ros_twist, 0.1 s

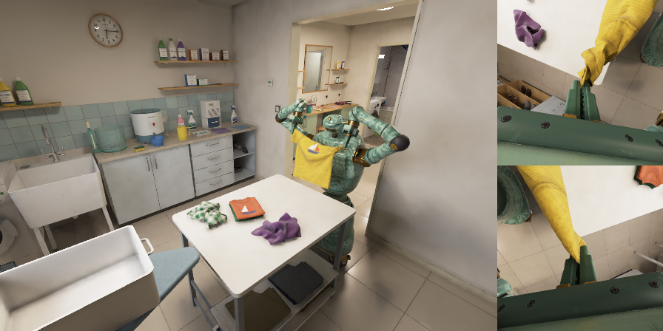R 350 -222 1179, 32 1 -95, 95 2 32, 3. L 337 202 1179, 43 2 -90, -90 -3 -43, 3. Base. Camera 1607 931 1637, -54 -74 -40, -80 60 -2

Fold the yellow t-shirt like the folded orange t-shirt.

right_twist: {linear: {x: -0.071, y: -0.010, z: -0.125}, angular: {x: 0.04, y: 0.13, z: -0.01}}
right_gripper: {position: 0.001}
left_twist: {linear: {x: -0.071, y: -0.001, z: -0.119}, angular: {x: -0.01, y: 0.35, z: 0.00}}
left_gripper: {position: 0.002}
cmd_vel: {linear: {x: 0.000, y: 0.000}, angular: {z: 0.00}}
